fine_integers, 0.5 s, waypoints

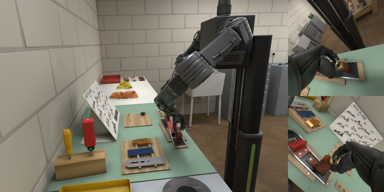R 319 -120 990, -1 0 -100, 96 27 -1, 19, tips 10 23 104, 20 55 106, 5 54 105, -8 35 47, -18 35 43. L 282 123 928, 1 1 -100, 76 65 2, 31, tips 13 -17 105, 20 -61 106, 5 -61 105, -8 -34 53, -18 -34 47. Base. Camera 420 1017 1357, 4 -96 -27, -100 -3 -3
31931,-11999,98968,-18911,-25010,72,1904,1044,2302,10421,1981,5511,10560,454,5420,10490,-821,3491,4740,-1819,3507,4308,28228,12308,92835,13125,28504,235,3147,1285,-1729,10456,2014,-6143,10554,544,-6130,10487,-787,-3374,5334,-1831,-3360,4713,0,0,0

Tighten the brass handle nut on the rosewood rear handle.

31925,-11799,98968,-16304,-26856,82,2757,1107,1807,10436,1988,6086,10558,459,6012,10532,-805,3387,4841,-1777,3348,4458,28022,12503,92835,-3194,31275,27,3148,1260,-1717,10457,2013,-6170,10548,543,-6080,10484,-785,-3369,5483,-1728,-3255,5013,11,6,6
